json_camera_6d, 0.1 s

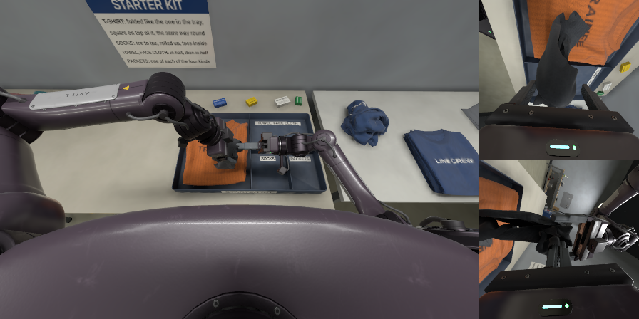R -1 -45 548, -100 1 -4, 4 -4 -100, 2. L -29 -41 556, 39 22 90, -10 -96 28, 91. Base. Head 0 63. Camera 713, 0 -45 -89
{"right": {"position": [-0.001, -0.045, 0.548], "rotation": [0.015, 0.999, -0.036, 0.035, -0.037, -0.999], "gripper": 0.002}, "left": {"position": [-0.029, -0.041, 0.556], "rotation": [-0.917, 0.194, 0.348, -0.097, -0.956, 0.276], "gripper": 0.091}, "base": [0.000, 0.000, 0.000], "head": [-0.001, 1.100]}

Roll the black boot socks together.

{"right": {"position": [-0.001, -0.045, 0.549], "rotation": [0.014, 0.983, -0.185, 0.036, -0.185, -0.982], "gripper": 0.000}, "left": {"position": [-0.029, -0.042, 0.557], "rotation": [-0.917, 0.179, 0.356, -0.098, -0.967, 0.234], "gripper": 0.086}, "base": [0.000, 0.000, 0.000], "head": [0.001, 1.099]}
